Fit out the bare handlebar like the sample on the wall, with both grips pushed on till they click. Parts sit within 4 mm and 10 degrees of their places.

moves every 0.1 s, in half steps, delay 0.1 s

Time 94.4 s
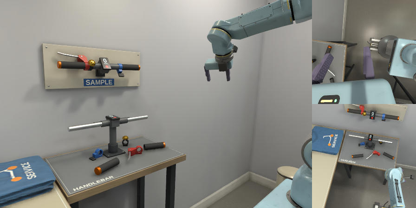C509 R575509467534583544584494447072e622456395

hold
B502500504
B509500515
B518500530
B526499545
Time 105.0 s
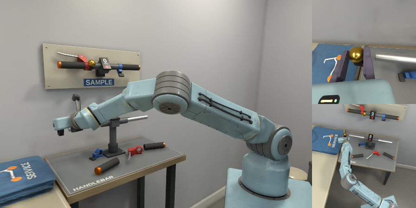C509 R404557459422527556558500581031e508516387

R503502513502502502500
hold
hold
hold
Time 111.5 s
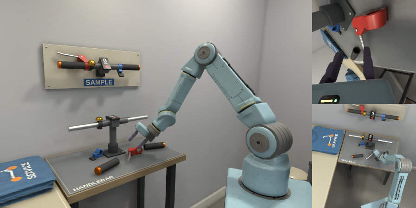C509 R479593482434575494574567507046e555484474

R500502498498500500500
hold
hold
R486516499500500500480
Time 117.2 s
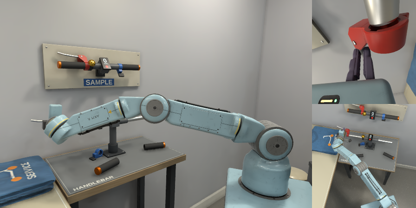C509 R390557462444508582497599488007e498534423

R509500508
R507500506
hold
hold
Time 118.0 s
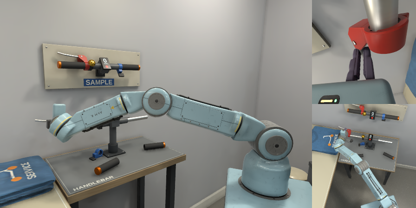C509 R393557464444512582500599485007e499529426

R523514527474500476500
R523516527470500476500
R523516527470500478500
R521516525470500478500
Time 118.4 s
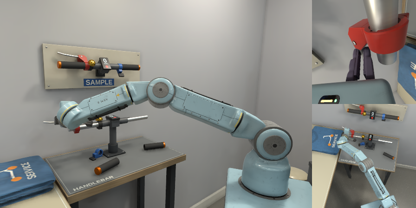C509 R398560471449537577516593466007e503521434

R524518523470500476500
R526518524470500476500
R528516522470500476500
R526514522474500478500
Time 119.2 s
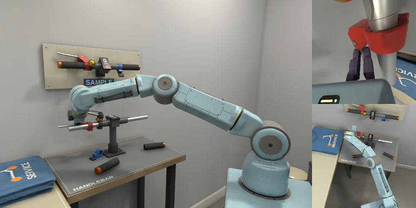C509 R410566480464574558538568437007e508519449

R526498522
R516500513
hold
hold
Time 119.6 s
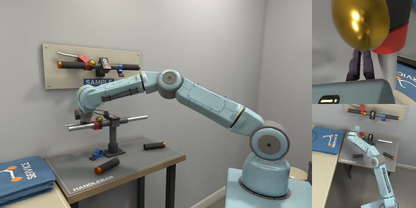C509 R414566484464574558538568437007e512514455

hold
R500500500500500500539
hold
hold
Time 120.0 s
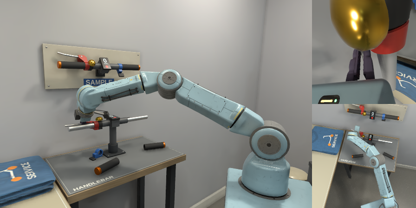C509 R414566484465574558538568437010e512514455

hold
hold
hold
R500498498
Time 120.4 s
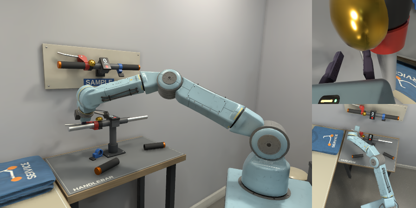C509 R414566484464574558538568437047e512514455

R506490489
R514480480
R520468471
R523462466500500498500
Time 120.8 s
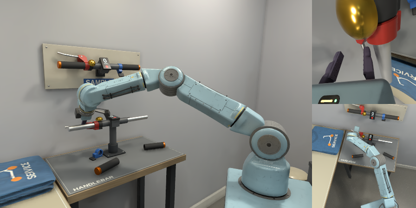C509 R416563481464573558538568437047e514511454

R532460451499502494500
R541466439498504487500
R547492428498506479500
R549526428499510473500
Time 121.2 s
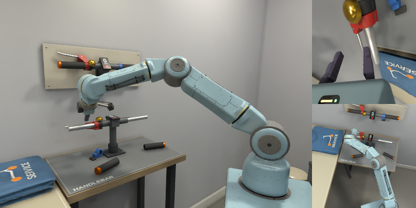C509 R424556469470576558541565436047e518501450

R543558441502514470500
R535580456504514470500
R524594474506514471500
R518596489506512473500
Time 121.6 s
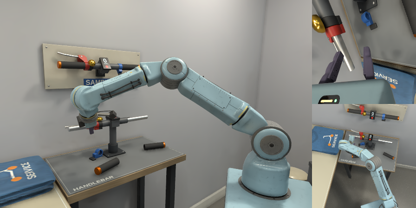C509 R433569458492579561548557433047e514503442

R511598504506506473500
R504594519508502471500e457590499
R494584540508496469500e462604515
R487568554508490471500e473602523
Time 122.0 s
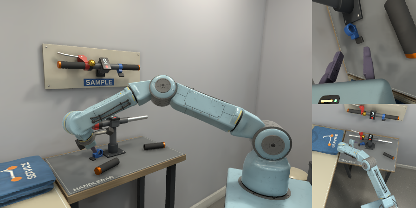C509 R434590460512575566557549434047e505520440

R490540561505488476500e485576523
R493520556504490482500
R497508536502494490500
hold
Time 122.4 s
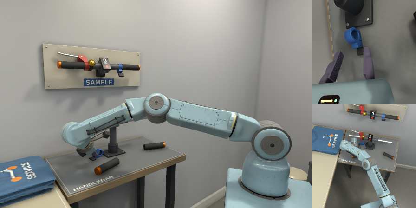C509 R432598472519570569569541440047e500537444

hold
hold
R509508516
R518516532
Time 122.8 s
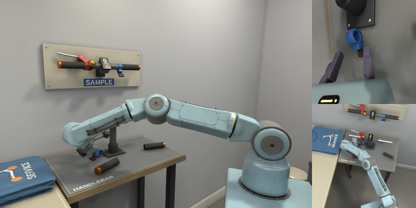C509 R432598473519570569570540441047e500538444

R521516537
R515512526
R508508522
R504504521
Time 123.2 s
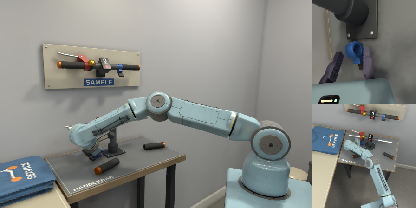C509 R436601480519570569570540441047e503536450

hold
R500500502
hold
hold
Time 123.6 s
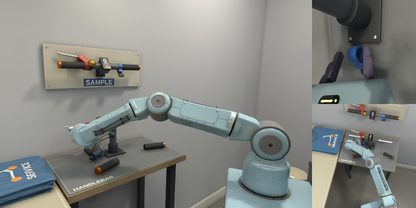C509 R437602482519570569570540441047e503537452

R500500500500500500460
R500500500500500500460
R500500500500500500460
R500500500500500500463
hold
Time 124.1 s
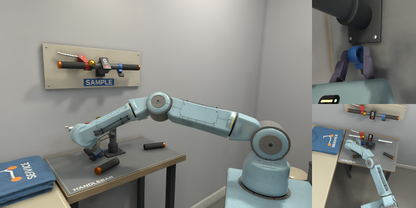C509 R437601482519570569570541441026e503537452

hold
hold
hold
R500500498500498500500
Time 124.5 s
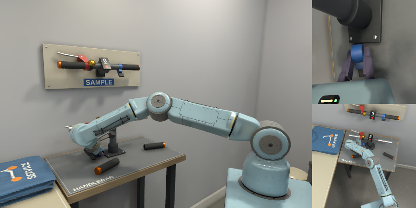C509 R437601482519570569570541441019e503537452

R508492483502494500500
R519478467506490499500
R534460454515484495500
R548450446522482492500
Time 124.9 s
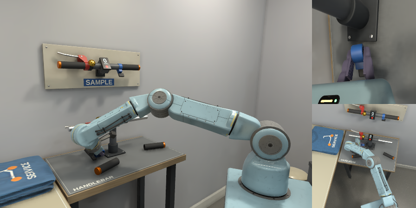C509 R438599479516568572572542445019e504531452

R561446449524484493500
R572446460522482492500
R582454478514480493500
R590464498503478495500e560418527
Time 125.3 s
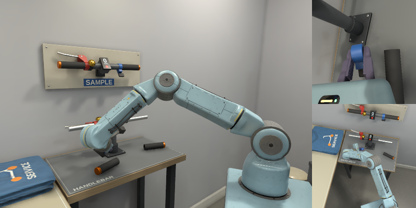C509 R451588468507554584581546463019e510513447

R591482523490478498500e574430558
R588498538482476500500e582442578
R581514551479472502500e586460589
R574526556479472502500e587476593
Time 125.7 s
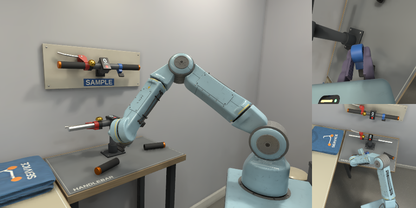C509 R470584471493558581587543476019e525497457

R568540559480472500500e583496593
R560548557484470501500e578512589
R552552547490472500500e560524578
R536546532496480499500e535530556
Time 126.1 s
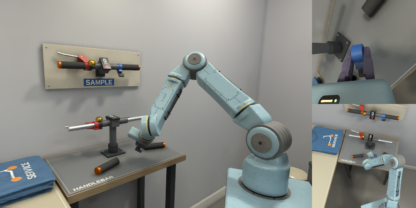C509 R486592483476569569591541490019e543495477

R518528514498490500500
R505510505
hold
hold
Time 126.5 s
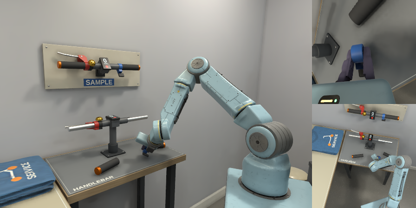C509 R491598488470570564591541498019e548499485

R500500502505490495500
R500500502509478487500
R502502502511474486500
R502502502511472484500e498488489
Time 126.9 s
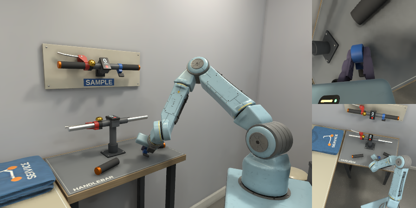C509 R490598488468570564593537507019e548499485

R500502502509474486500e477460444
R498500500508478489500e463446413
R500498500508480489500e461454412
R502500502509478487500e462464415
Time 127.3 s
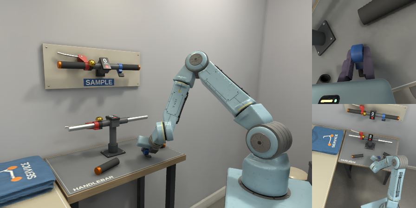C509 R490599488462568563593526527019e544492475

R500500502511474484500e464472417
R498498502512470482500e467480424
R499498504511470484500e472486437
R502500502511470484500e474494446
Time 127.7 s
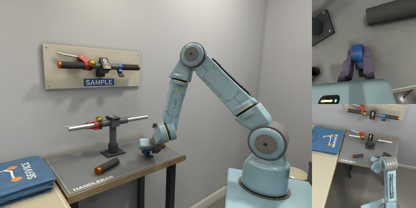C509 R490599489458568560588512547019e536486457

R500502502511472484500e478498457
R500508502508482489500
R498518500505492495500e480514490
R500516500e483514492
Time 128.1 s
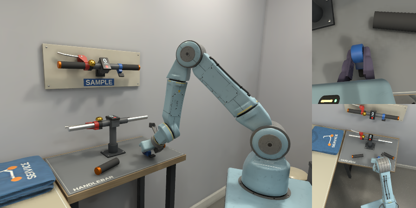C509 R490599489454568557577499563019e532486449

R500506500500500500500
hold
hold
R500502500500500500511
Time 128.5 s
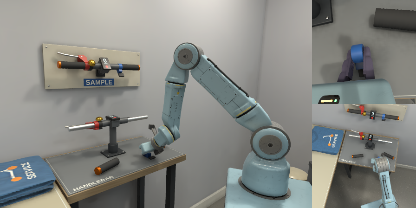C509 R490601489453568557577498564019e530487448

hold
hold
hold
R502500498
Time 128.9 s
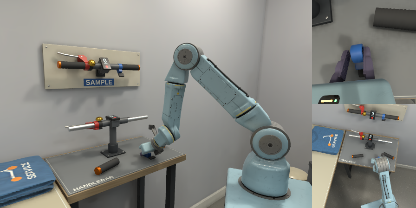C509 R490601489453568557577498564030e530487448

R509498494504500503500e496500491
R515496489505502507500e489502483
R516498483507502507500e483506474
R516500481507502507500e480508469
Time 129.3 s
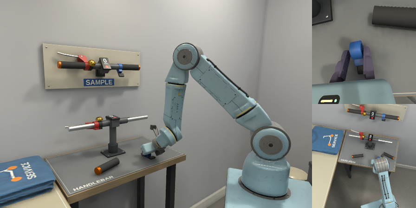C509 R492601488452565558577499564030e529487446

R512498482507502507500e482508470
R507498487505500505500e486506479
hold
hold
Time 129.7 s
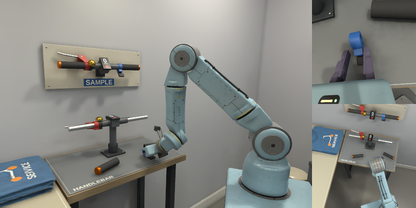C509 R495601484449560562577500563030e525489440

hold
hold
R500500500500500500470
hold
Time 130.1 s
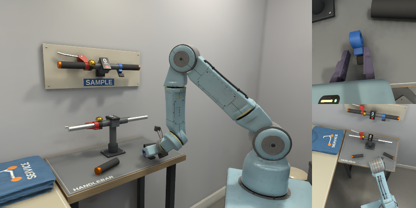C509 R495601484449560562577500563030e525489440

hold
hold
hold
hold
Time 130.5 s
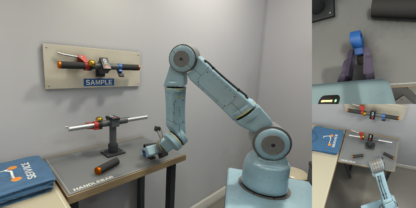C509 R495601484449560562577500563019e525489440

R502492509500500502500
R503468527502498511500
R506452550501498516500
R512452572498496520500
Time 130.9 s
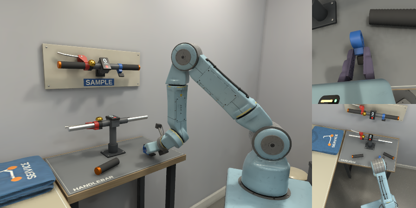C509 R495596488446557562577504564018e527487442

R517458585494494519500
R520458592491492514500e573476570
R520452590491494506500e577470552
R521444588492496498500e574466529
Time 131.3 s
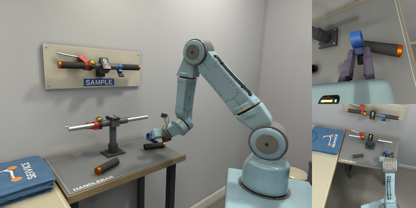C509 R499587507437553556573516566018e540482456

R516438583496500491500e562466507
R511430578504504482500
R497430563508508479500
R477446532510508482500e478488449
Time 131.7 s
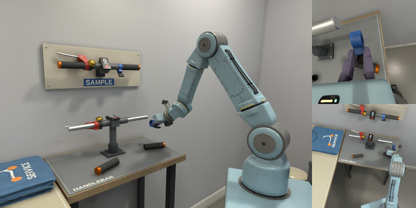C509 R502572525443559557575510565018e554475458

R470466508511508486500e460498445
R480484498e472502466
R496496499e490502488
hold
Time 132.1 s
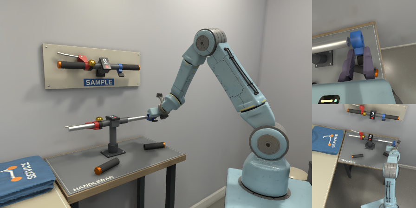C509 R498566527450560563578500562018e549473449

hold
hold
R493500494
R486500489502500500500
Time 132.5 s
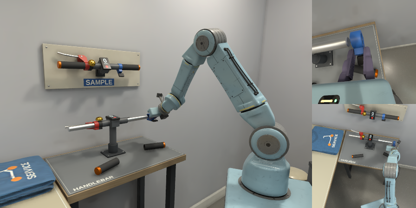C509 R498566527450560563578500562018e549473448

R481500484e473506474
R477502481
R465500472
R454500464
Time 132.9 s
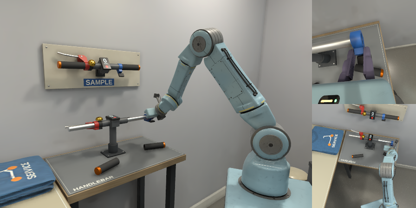C509 R493566523450559563578500562018e544474444

R446500456e460514447
R442500453
R446500456
R455500462
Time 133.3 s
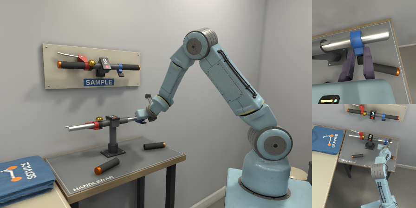C509 R481566514450559563578499562018e537477434

R463500470
R468500475
R472500478
R474500478
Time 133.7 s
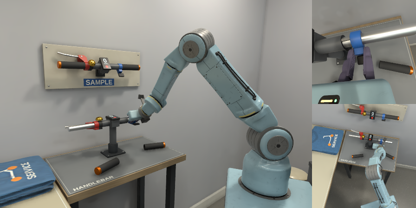C509 R473566507450559563578499562018e532479426

R484500487
hold
R498500500
hold
R498500500500500500514
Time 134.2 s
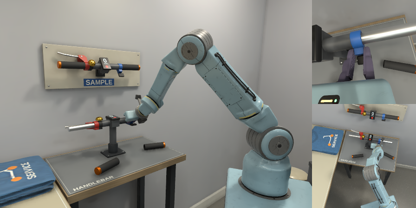C509 R470566505450559563578499562018e530481422

hold
hold
hold
R498498498
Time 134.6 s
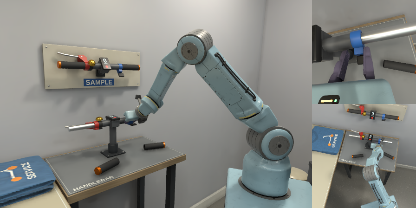C509 R470566505451559564579499562033e530481422

R507490493
R519478486500498500500
R530468475500490500500
R534468474500482500500
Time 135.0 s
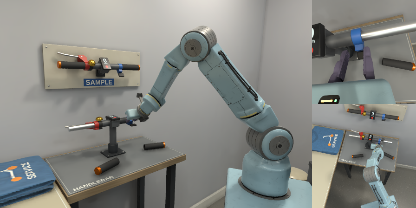C509 R473563503450559563577499563033e532479421

R537486487502474500500
R535508501502468500500
R533522511502464500500
R532528515502464500500
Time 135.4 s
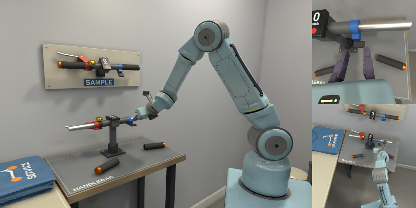C509 R481561501438559552563498578033e545471429

R531534519500464498500
R532536521498464498500
R532534523498466500500
R532534523498466500500
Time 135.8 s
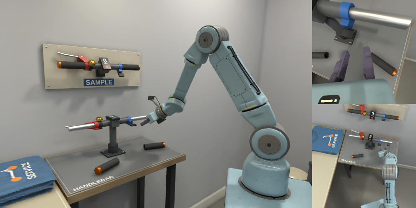C509 R488568504426559533540497592033e550471445

R532536525498464498500
R532534525498464498500
R532534525498464500500
R534534525498464500500
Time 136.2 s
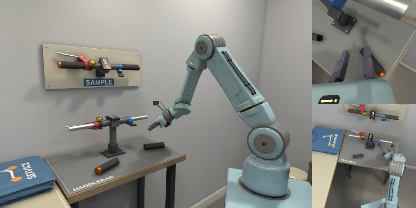C509 R495576510421560512514498599033e552476459

R534534525498466498500
R532534525498466498500
R528534524498466498500
R526538522498466498500
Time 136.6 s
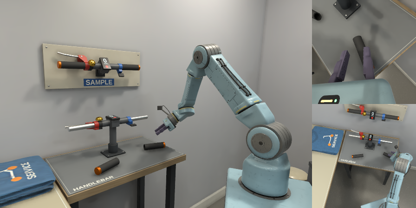C509 R502583515421561490487500599033e553484473

R517544516498468498500
R505544507498474498500
R500528502500486500500
R500508500500496500500
